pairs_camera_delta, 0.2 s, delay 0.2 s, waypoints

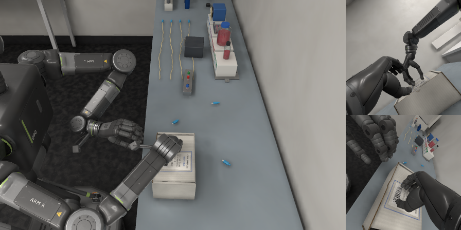R -23 158 1083, 0 68 73, 13 -72 68, 38, tips 15 22 124, 21 74 126, 4 75 126, -12 73 122, -28 75 109. L -140 104 1066, 83 50 24, -49 47 73, 52, tips 15 -14 125, 21 -81 126, 4 -80 126, -13 -81 121, -28 -83 110. Base. Camera 1018, 0 -69 -72

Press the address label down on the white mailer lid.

R: position x=-6 y=+6 z=+6 rotation rx=-2.9 ry=-0.3 rz=+0.5 grip=-1 thumb thumb_x=+0 thumb_y=-1 thumb_z=+1 index index_x=+0 index_y=-1 index_z=+0 middle middle_x=+0 middle_y=-2 middle_z=+0 little little_x=+0 little_y=+0 little_z=+0 | L: position x=-16 y=-23 z=+0 rotation rx=+2.2 ry=-0.1 rz=+2.4 grip=+8 thumb thumb_x=+0 thumb_y=+4 thumb_z=+0 index index_x=+0 index_y=-4 index_z=+0 middle middle_x=+0 middle_y=-4 middle_z=+0 ring ring_x=+0 ring_y=-3 ring_z=+0 little little_x=+1 little_y=-4 little_z=-1 | base forward=+0 left=+0 turn_left=+0.0
